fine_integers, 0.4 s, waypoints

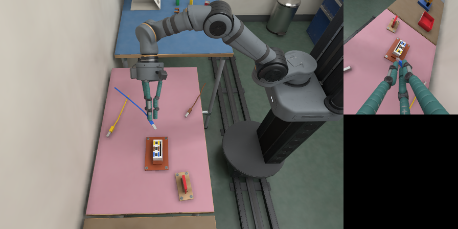R 660 208 111, 0 67 -74, 24 72 65, 14. Base. Camera 594 672 811, -1 -56 -83, -100 2 0
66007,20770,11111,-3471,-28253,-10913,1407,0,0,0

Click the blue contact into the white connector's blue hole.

65017,25588,11473,7787,-30194,-9429,729,1,6,5
